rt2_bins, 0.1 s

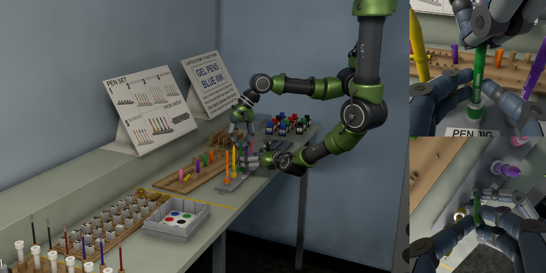R 510 52 988, 0 1 -100, -75 -67 0, 0, tips 0 -10 145, 12 9 147, -12 4 145. L 508 47 924, 98 -1 -18, -1 -100 0, 7, tips 0 12 146, 12 -12 147, -12 -12 146. Base. Camera -114 1621 1545, 42 -85 -30, -90 -44 0

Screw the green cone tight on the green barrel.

0 128 128 128 128 128 128 255 128 126 128 128 130 128 128 129 128 128 128 128 128 128 128 255 128 128 128 128 128 128 128 128 128 128 128 128
